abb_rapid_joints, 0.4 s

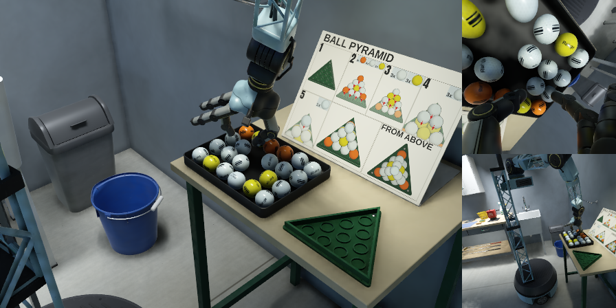R joints 66 91 32 99 -69 19 -99, 521 -222 67, 10 34 -94, -33 90 29, 47, tips 0 -36 176, 30 125 157, 0 34 178, -30 125 157. Torso joints 922. Camera -353 -852 736, 66 51 -56, 59 -80 -3
MoveAbsJ [65.7,90.7,31.7,98.8,-69.1,18.6,-99.4], vmax, fine, tool0;
g_MoveTo 46.7;
Set_thumb [0.0,-36.3,175.7];
Set_index [30.3,124.6,157.1];
Set_middle [0.0,33.7,177.6];
Set_ring [-30.3,124.7,157.1];
Set_torso [921.8];

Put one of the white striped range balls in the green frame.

MoveAbsJ [65.5,93.5,31.3,96.0,-69.0,18.6,-100.7], vmax, fine, tool0;
g_MoveTo 40.0;
Set_thumb [0.0,-31.3,175.7];
Set_index [30.3,124.6,157.2];
Set_middle [0.0,29.7,177.6];
Set_ring [-30.3,124.6,157.2];
